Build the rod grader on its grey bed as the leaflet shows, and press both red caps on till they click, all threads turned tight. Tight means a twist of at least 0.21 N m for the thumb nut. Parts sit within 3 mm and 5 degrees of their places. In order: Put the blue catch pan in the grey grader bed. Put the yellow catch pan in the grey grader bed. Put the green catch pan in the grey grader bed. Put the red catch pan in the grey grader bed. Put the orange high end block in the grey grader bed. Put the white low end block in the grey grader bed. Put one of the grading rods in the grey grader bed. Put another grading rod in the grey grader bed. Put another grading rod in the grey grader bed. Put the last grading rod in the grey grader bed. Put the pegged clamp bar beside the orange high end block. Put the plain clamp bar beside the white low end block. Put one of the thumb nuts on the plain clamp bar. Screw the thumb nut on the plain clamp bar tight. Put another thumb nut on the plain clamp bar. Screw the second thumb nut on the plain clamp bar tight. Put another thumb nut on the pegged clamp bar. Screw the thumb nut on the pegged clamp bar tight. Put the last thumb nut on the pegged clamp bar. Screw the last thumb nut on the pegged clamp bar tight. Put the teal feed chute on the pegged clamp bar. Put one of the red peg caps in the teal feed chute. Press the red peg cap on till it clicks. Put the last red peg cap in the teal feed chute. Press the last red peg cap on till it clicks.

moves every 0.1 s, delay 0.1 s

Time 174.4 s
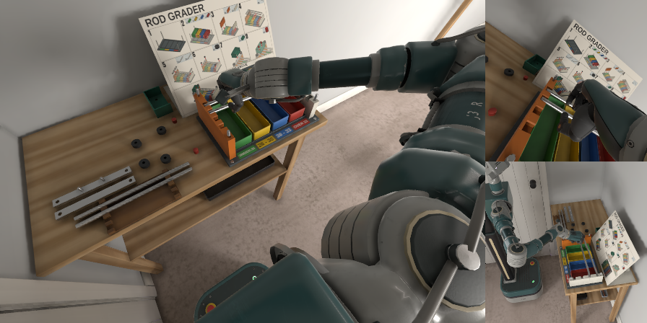C559 R484614368482597517449476582009t518530606i518564608m507544574r490540566l478539559e586553327 E468559

R460504463501500498500e463497526
R460508464e455496527
R461511464
R462514463500500499500
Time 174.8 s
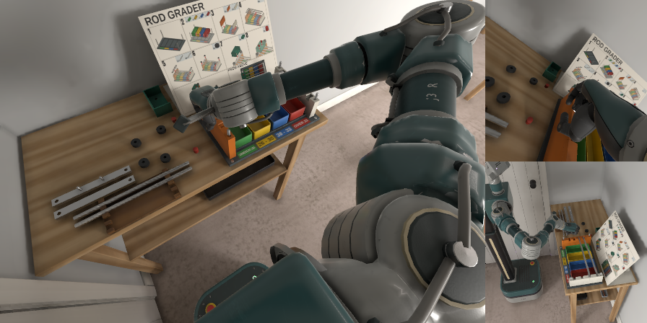C559 R469616355483597518448476582009t518530606i518564608m507544574r490540566l478539559e572552335 E468559

R463516464501501498500
R463515464
R463515463
R464516462500500499500e440514505
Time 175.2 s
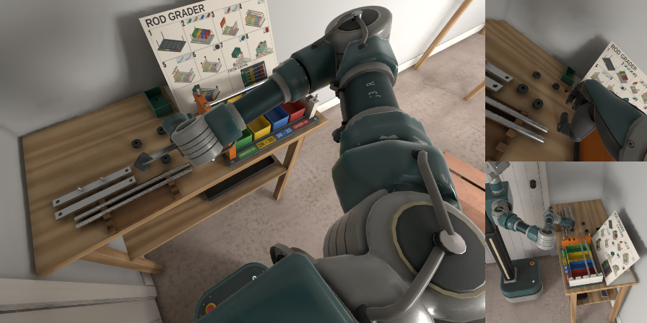C559 R453623339485597518449476583009t518530606i518564608m507544574r490540566l478539559e548557344 E468559

R464516462
R464516463501500499500
R465517463501500499500
R467518465
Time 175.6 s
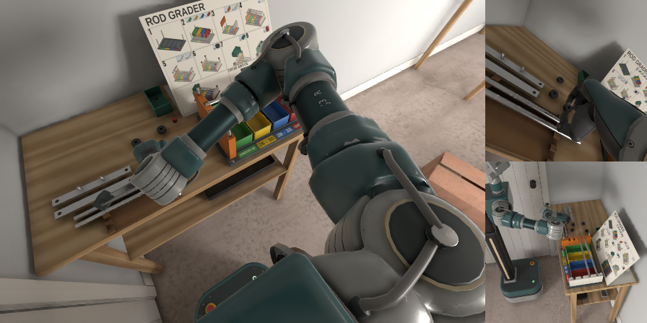C559 R438629323486597519449477583009t518530606i518564608m507544574r490540566l478539559e522563344 E468559

R471518469
R479516478501500499500e466508487
R489513488e477497492
R496508495e489496496
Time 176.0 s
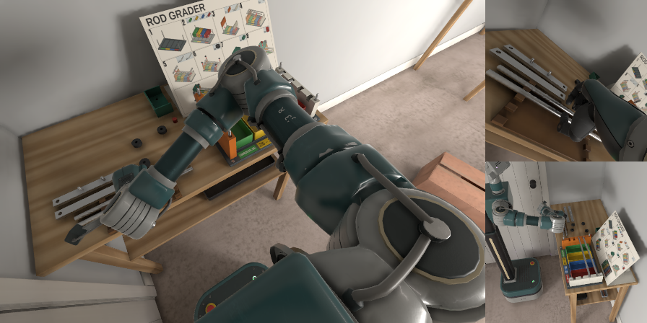C559 R427638312487597520449477583009t518530606i518564608m507544574r490540566l478539559e501570338 E468559

R499504498e497499499
hold
hold
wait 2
R500502498
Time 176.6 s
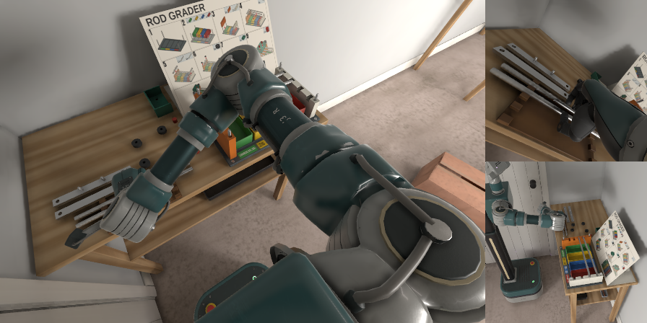C559 R426639312487597520449477583009t518530606i518564608m507544574r490540566l478539559e500569337 E468559

R499505498
R499509498
R499512498
R499511498
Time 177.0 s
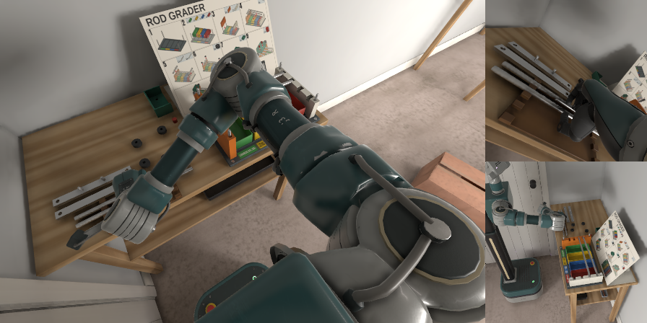C559 R426641311487597520449477583009t518530606i518564608m507544574r490540566l478539559e500571337 E468559

R500509498
R500509499
Rt500503500i500499502
Rt500505500i500497502
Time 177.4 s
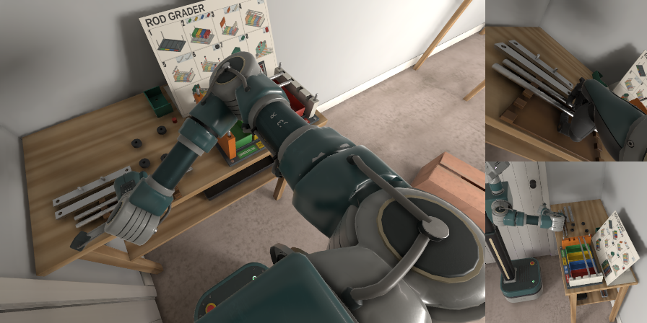C559 R425643312486597521449475582009t518530606i518563606m507544574r490540566l478539559e499572337 E468559

R500508498
hold
Rt500499500
Ri500498503
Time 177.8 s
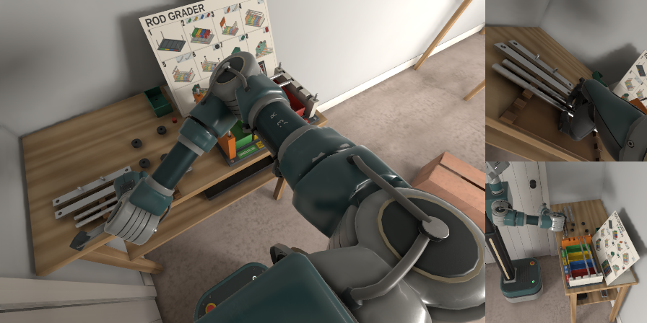C559 R425643312486597520449475582004t517533607i518560605m507544574r490540566l478539559e499572337 E468559

R500507500499500499500i500497502
hold
R501507498i500498502
hold
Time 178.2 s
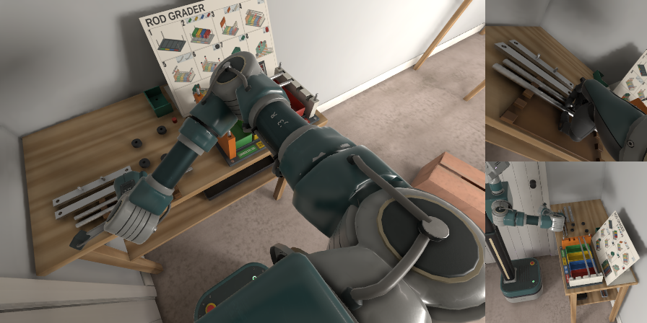C559 R425643312487597519449476583003t517532606i519556606m507544574r490540566l478539559e499572337 E468559

R501507498t501502499i500499500m500500499
Rt501506498i500497499m500500497r500500497l501500498
Rt501508497i501495498
Rm500500497r500500497l501501497
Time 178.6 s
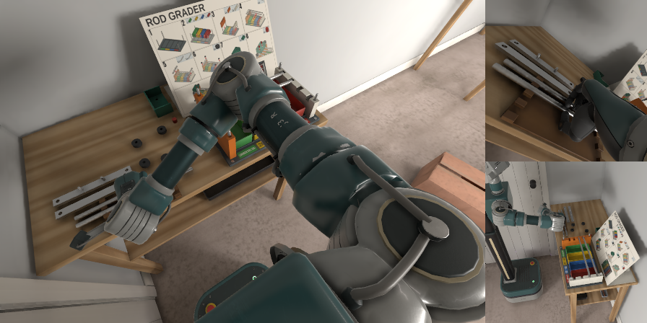C559 R425643312487597519449476583002t517533606i519556606m507544573r490540565l478539559e499572337 E468559

Ri501494498m500500497r500500497
Rt501507496m500500497r500500497l501500498
Rm500500497r500500497l500500498
hold
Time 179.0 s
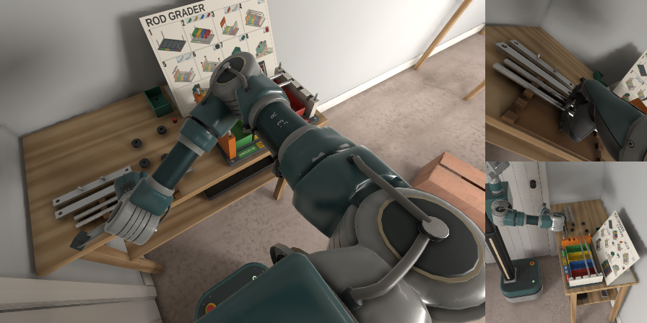C559 R425643312486597520449476583001t517534607i519556606m507544569r490540562l479540556e499572337 E468559

R501503499t501506497i501495499m500500497r500501497l500500498
R501498499t501505497i501496499m500500497l500501498
R501491499m500500497r500501498l500501498
R502482500m500500497r500501498l500501498
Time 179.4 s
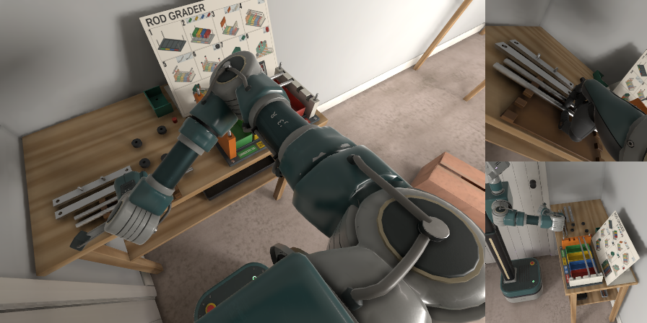C559 R426643312487597519449477583001t518534607i519556607m507544566r490540558l479540553e499572337 E468559

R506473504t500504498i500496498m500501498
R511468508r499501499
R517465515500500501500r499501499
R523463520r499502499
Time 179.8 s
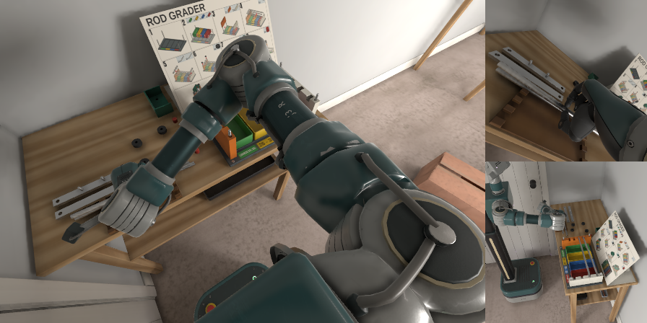C559 R430631314487597519449477583002t518534607i519556608m507545563r490541557l478541551e507562341 E468559

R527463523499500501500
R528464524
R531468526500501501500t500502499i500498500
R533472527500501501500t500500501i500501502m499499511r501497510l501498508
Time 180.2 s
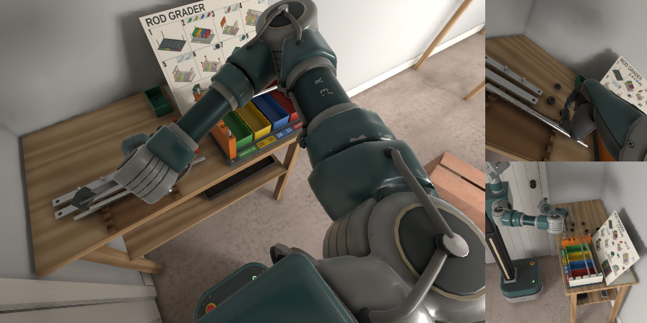C559 R441615325485597518449477583000t518538605i519553606m507545563r490543556l478541551e527550345 E468559

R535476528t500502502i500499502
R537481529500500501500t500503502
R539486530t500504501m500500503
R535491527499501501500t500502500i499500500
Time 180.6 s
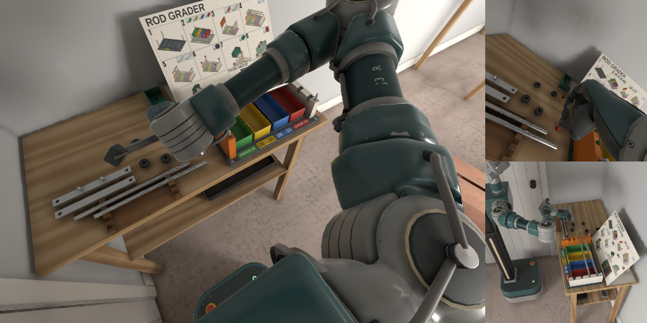C559 R455606337484597518450476583000t518539606i519552608m506544573r491540565l479539559e548546344 E468559

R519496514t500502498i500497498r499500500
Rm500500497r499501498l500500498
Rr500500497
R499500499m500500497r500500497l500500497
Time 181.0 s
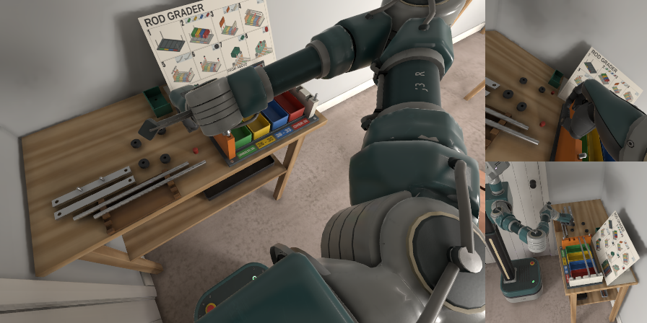C559 R464604344483597517451476584000t518540606i519552607m506543572r490540565l479540558e562546340 E468559

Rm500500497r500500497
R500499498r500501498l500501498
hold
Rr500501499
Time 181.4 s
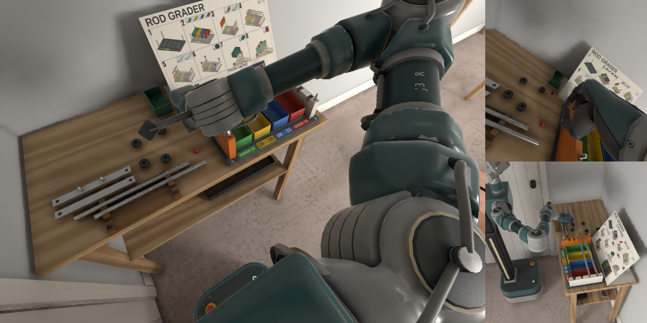C559 R464604344483597518451476584000t518540606i519552607m506543569r490541561l479540556e562546340 E468559

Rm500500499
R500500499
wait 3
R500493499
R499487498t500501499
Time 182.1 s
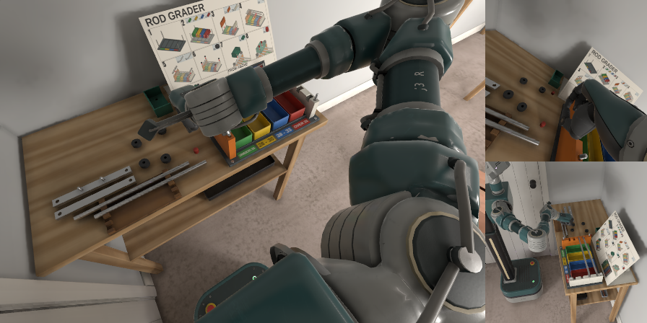C559 R464604344483597518451476584000t518540606i519552607m506544568r490541561l478541555e562546340 E468559

R499484497t500499500i500502500m500500501r500500501l501499501
R496485495501499499500t500494501i499508500m500499503r500499503l500500502
R487489487501499497500t500491501i499512501m500498504r500498503l500500502
R476494478502499497500t500491501i498510501m500499504r500499503l500500502
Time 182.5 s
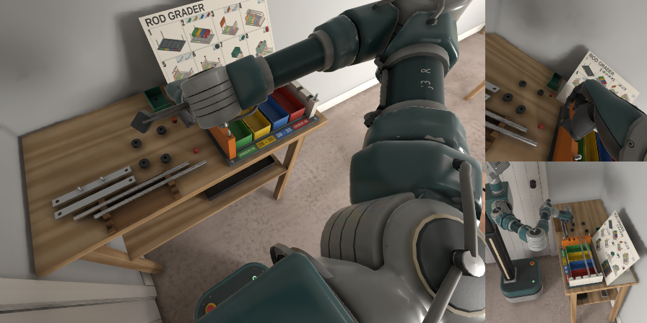C559 R463598343484597518451476584000t517538606i519554607m506543569r490541562l479540556e562544339 E468559

R468506471t500495500r500500502
R465519468501500498500i500501500m500502502l500500501e438503510
R465529469m500501501r500501501l500499501e439510508
R467534471m500501501r500500501
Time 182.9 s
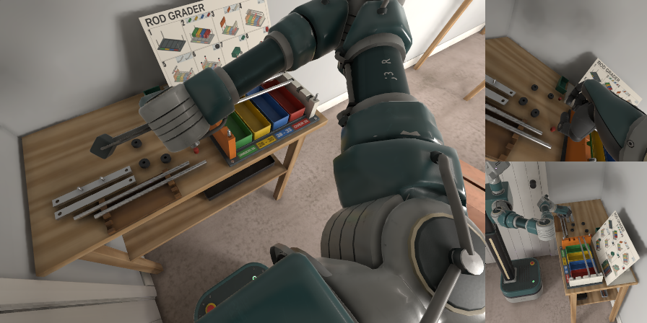C559 R451600332487597519449477583008t517530607i518564608m506542573r490540565l479540558e540542344 E468559

R469537473
R469538474l501500501
R470539475
R472540476
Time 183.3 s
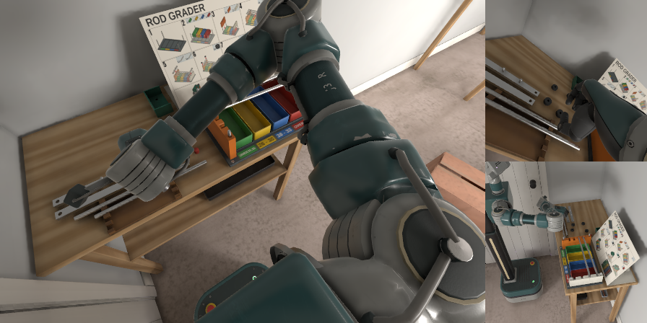C559 R436618319487597519449477583008t517530606i518563608m506543574r490540566l479539559e511555342 E468559

R477540479
R482538483
R490529490500499500500
R496519496
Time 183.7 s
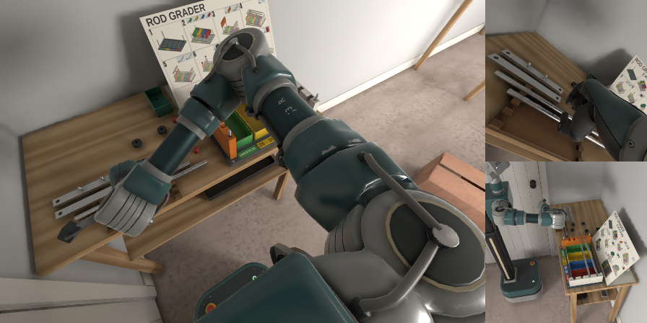C559 R427635312487597519449477583008t517530606i518563608m506543574r490540566l479539560e500566338 E468559

R499508499
hold
hold
hold
hold
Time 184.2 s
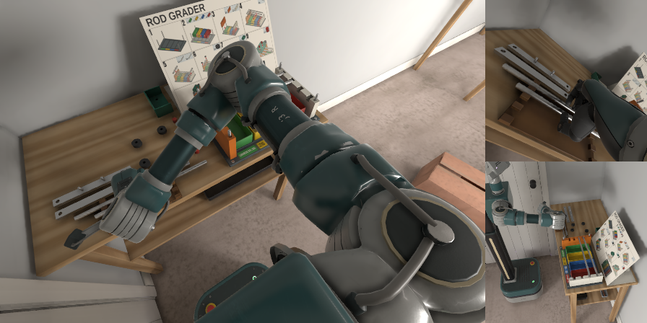C559 R426639311487597519448477582008t517530606i518563608m506543574r490540566l479539560e499568337 E468559

R501495499
R503490500
R510486505
R518486511
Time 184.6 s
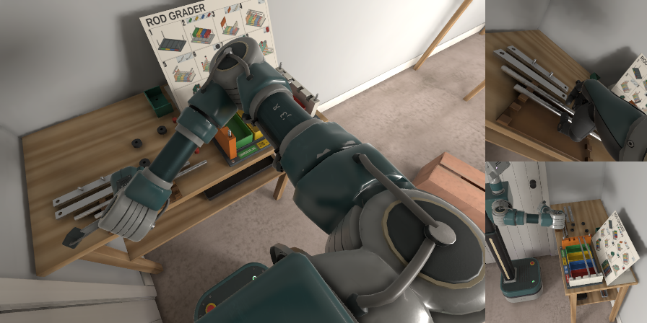C559 R428635312487597519448477582008t517530606i518563608m506543574r490540566l479539560e502565339 E468559

R522496513
R520509511
R512514506
R505512502
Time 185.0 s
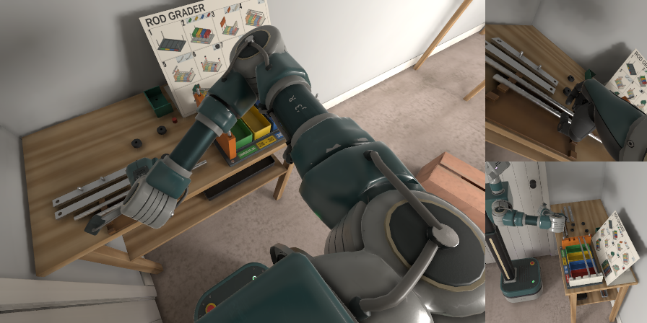C559 R436637317487597519448477582008t517530606i518563608m506543574r490540566l479539560e509564342 E468559

R501507499
hold
hold
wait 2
R499502499
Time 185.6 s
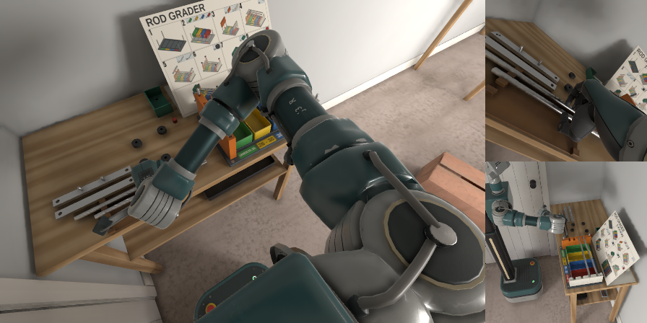C559 R436639317487597519448477582008t517530606i518563608m506543574r490540566l479539560e510565342 E468559

R499505499
R499510499
R499513499
R500511499
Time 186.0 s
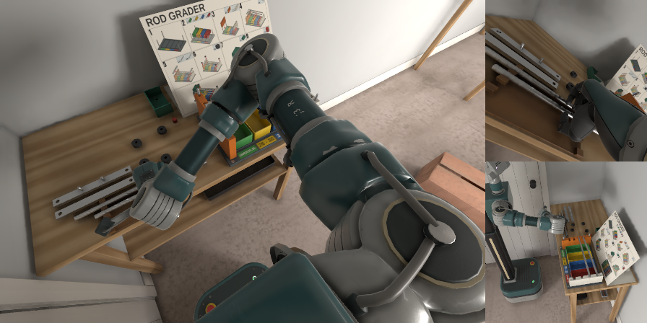C559 R436642318487597520448476582008t517530606i518563607m506543574r490540566l479539560e509568341 E468559

R501509498
R500508499i499501501
Rt500502500i499499501
Rt501504500i500497501
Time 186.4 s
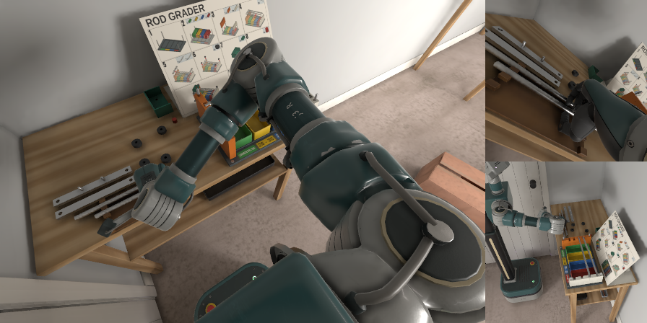C559 R435643318487597519448477582006t517531606i518562606m506543574r490540566l479539560e509568341 E468559

Rt501505501
Ri501496501
Ri500500501
Rt501504500i500501500
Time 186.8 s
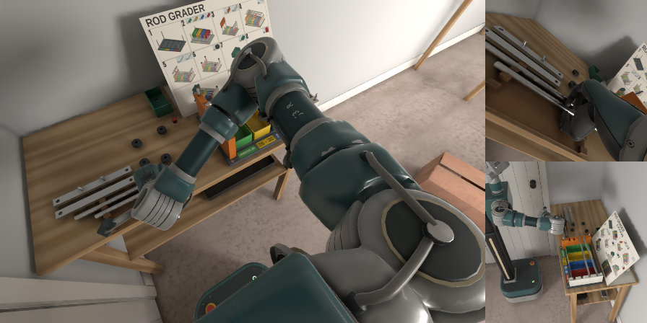C559 R436643318487597518448478582002t517534607i519558608m506543574r490540566l479539560e509568342 E468559

hold
Rt501499499i500499500
Rt501502498i500496499m500500498r500501498l500500499
Rm500500497r500500497l500500497
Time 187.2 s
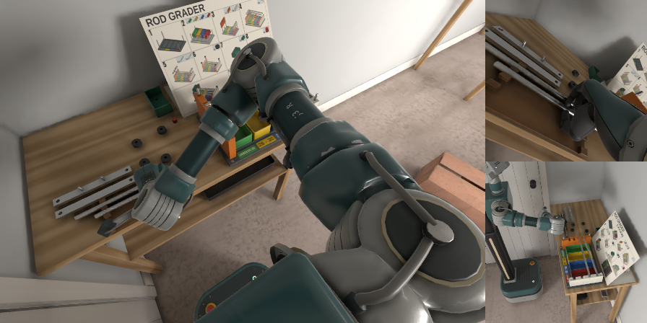C559 R435643318487597519448477582001t517535606i519558606m506543574r490540566l479539560e509568341 E468559

Rt501504498m500500497
Rt501505498i500497500m500500497r500500497
Ri501496500m500500497r500500497l500500498
Rt501506497m500500497l500500498
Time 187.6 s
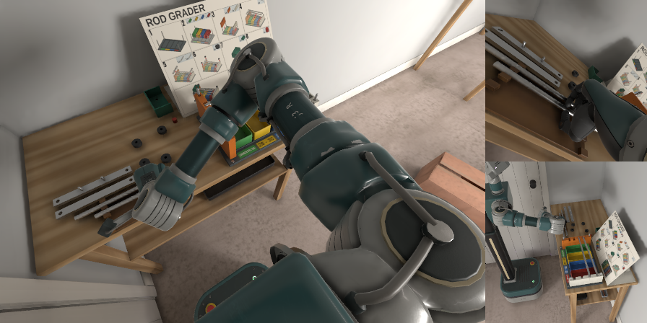C559 R435643318486597520448476582001t517534606i519557606m507544570r490540562l479539557e509568341 E468559

Rt501507497i501495499m500500497r500500497l501501498
R501505499m500500497l501501498
R501502499t501506497m500500497r500501497l500501498
R501497499i500496500m500500497l500500498
R500489499l500500498
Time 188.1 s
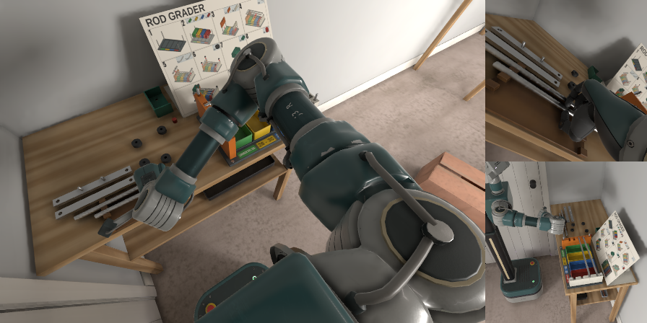C559 R436643318486597520448476582001t517534606i519557607m507544566r491540559l479540554e509568341 E468559

R500480499t500505497m500501498r499501498l500501498
R502470500
R504463502t500504498m500501499r499501499
R508456506r500502499
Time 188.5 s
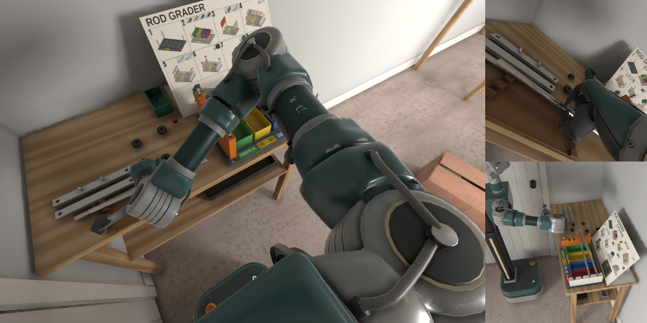C559 R437633318487597519448477582001t517534606i518557608m507545563r490541556l478541551e512560343 E468559

R513453511i501496497
R521457519
R528464525
R533474530
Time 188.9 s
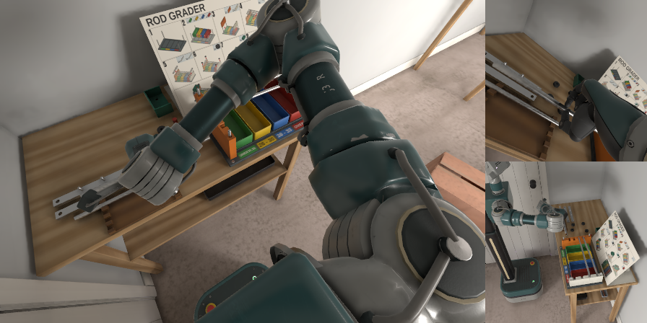C559 R443617323487597520448477582002t517534606i519557608m507545563r490543556l478542551e522550345 E468559

R536482533
R538486535
R539487535
R540489533500501501500
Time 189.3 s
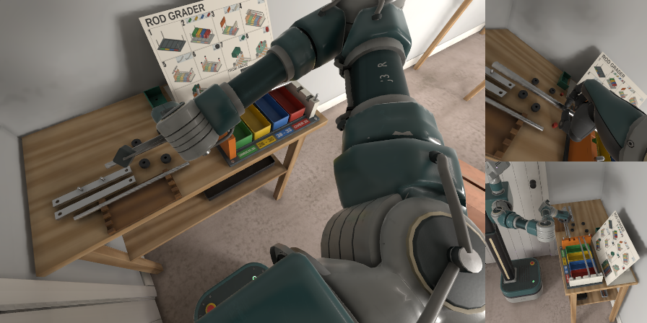C559 R458607338487597520448477582002t517534606i519557608m507545563r490543556l478542551e549544343 E468559

R540491533499501502500r500500501
R541493533499501502500
R542494532500501502500
R543497531500501502500
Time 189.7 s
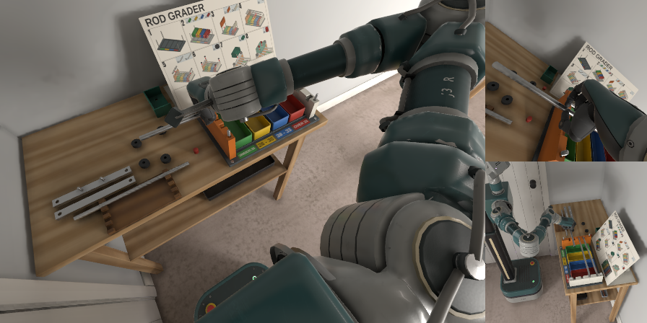C559 R475604353486597519450477583002t517534606i519557608m507545563r490543556l478542551e577546333 E468559

R543500532499500502500
R543503532499500502500
R543504531500501502500
R541507529
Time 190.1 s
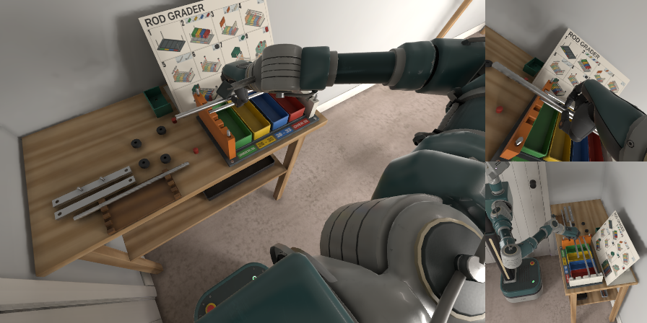C559 R494604368483597517451476584002t517534606i519557608m507545563r490543557l478542551e595552318 E468559

R536510526500501501500
R528513520
R520515513500500501500
R510514506
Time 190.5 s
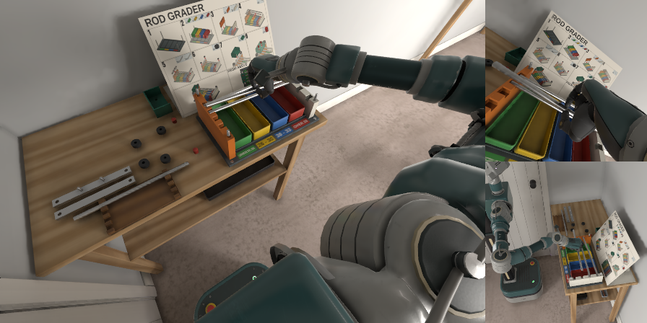C559 R511609380481597517452476584002t517534606i519557608m507545563r490543557l478542551e602556308 E468559

R503510501
R499504499
hold
hold
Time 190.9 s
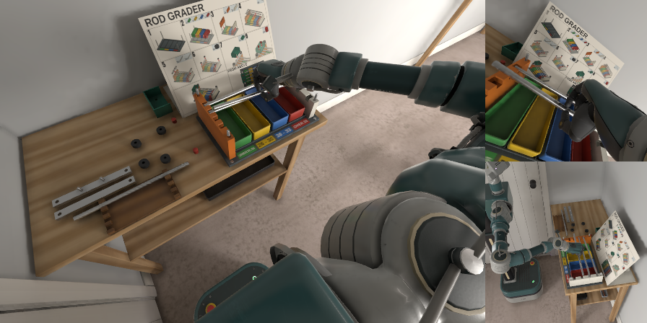C559 R513613381481597517452476584002t517534606i519557608m507545563r490543557l478542551e603556308 E468559

hold
hold
hold
hold
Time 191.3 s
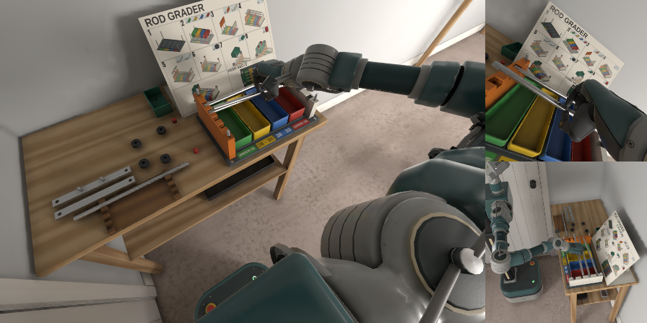C559 R513613381481597517452476584002t517534606i519557608m507545563r490543557l478542551e602556308 E468559

hold
hold
R500501499
R501504499501500499500
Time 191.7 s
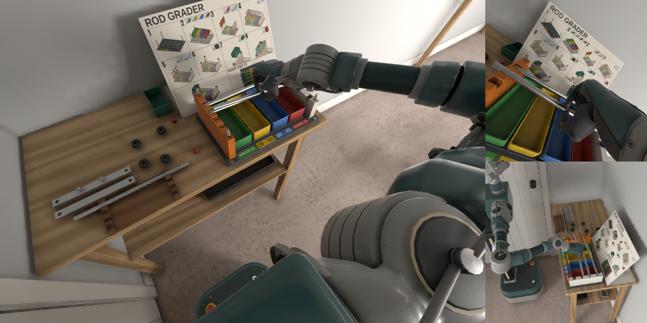C559 R513613381481597517452476584002t517534606i519557608m507545563r490543557l478542551e602556308 E468559

R502508499501500498500
R502511499501500498500
R501513499501500498500
R499513498502500498500
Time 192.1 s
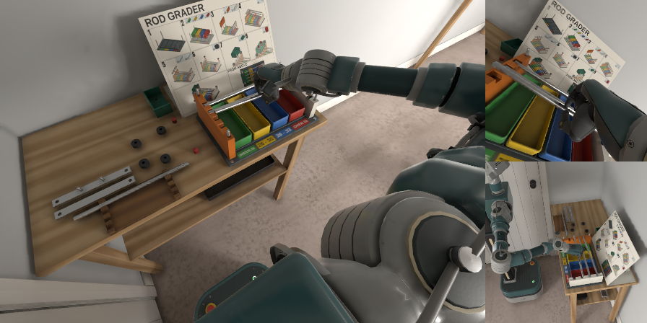C559 R514617382483597518451476584002t517534606i519557608m507545563r490543557l478542551e602556309 E468559

R499509498
R499506498501500499500t500503499
R498503497
R495501496
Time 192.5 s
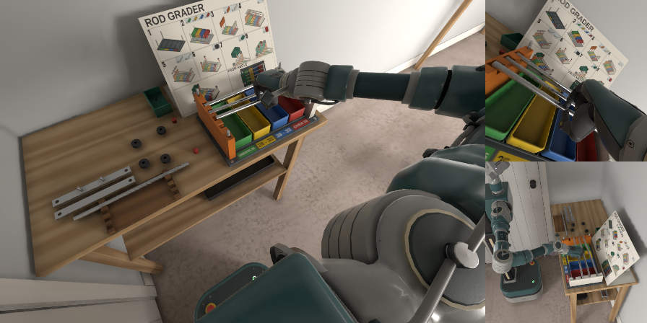C559 R513621382485597520451475583002t517534606i519557608m507545563r490543557l478542551e601556311 E468559

Rt500505498i501495497
R498499498
hold
hold
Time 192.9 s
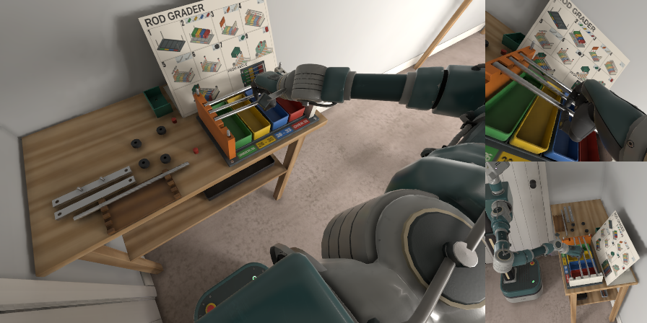C559 R512622381485597520451475583002t517534607i519556607m507545563r490543557l478542551e601556311 E468559

hold
R499500499499500501500
R499501499499499502500
R500503499499499502500
R500504498499500502500
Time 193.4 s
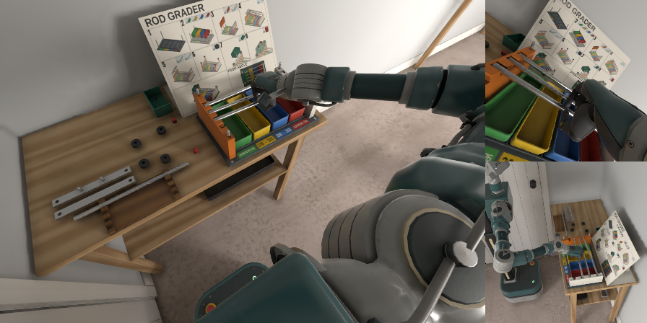C559 R512622381483597519451475583002t517534607i519556607m507545563r490543557l478542551e601556311 E468559

R500504499
R500503499499500501500
hold
hold
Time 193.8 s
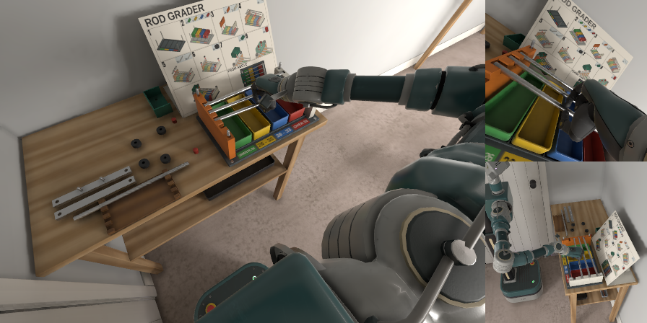C559 R512624381481597517451476584002t517534607i519556607m507545563r490543557l478542551e600556311 E468559

Rt500504498i500497498
Rt500501499i500499499
Rt500499500i500501500
Rt500498500i500501500
Rt500497500i500502500
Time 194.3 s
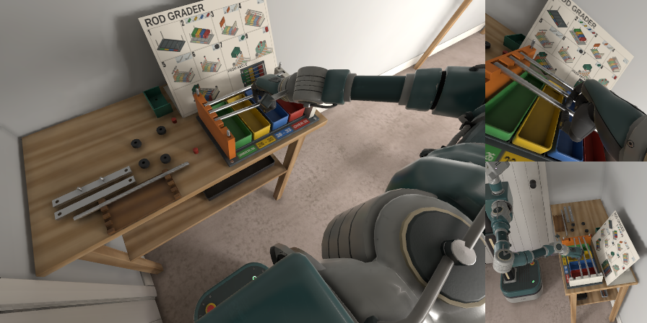C559 R512624381481597517451476584002t517534606i519557607m507545563r490543557l478542551e600556311 E468559

Rt500497500i500503500
Ri499506500m500499505r500500503l500500503
Rm500498507r500498506l500499503
Rm500498508r500499504l501498506
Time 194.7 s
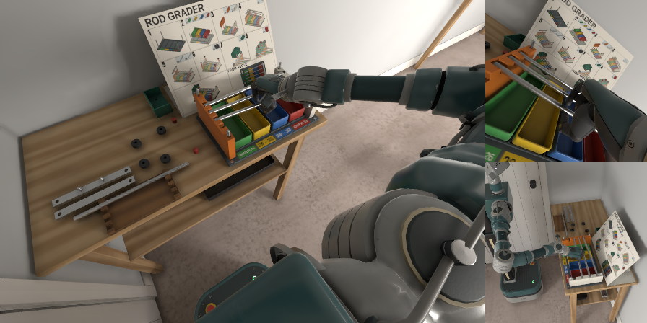C559 R512624381481597517451476584008t517530606i518562607m507544565r490543558l478541553e600556311 E468559

Rm500500506r500497504
Rm500501504r500498503l500500503
Rr500499503l500500502
Rm500500502r500500502l500500502
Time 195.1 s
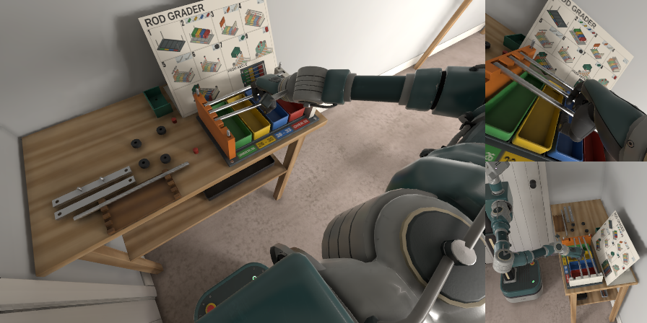C559 R512624381481597517451476584008t517530607i518564607m507544573r490540564l478540558e600556311 E468559

Rr500500502
hold
Rr500500501
R499494499
R499489498
R497485496501500499500
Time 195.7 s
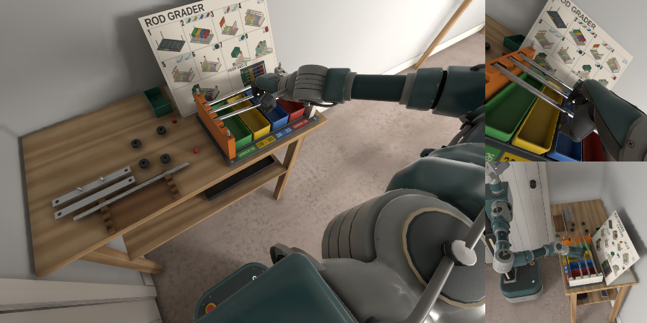C559 R512623381481597517451476584008t517530607i518564607m507543574r490540566l479540559e601556311 E468559

R492484493501500498500
R480483485501499497500
R468484477502499497500
R460488472
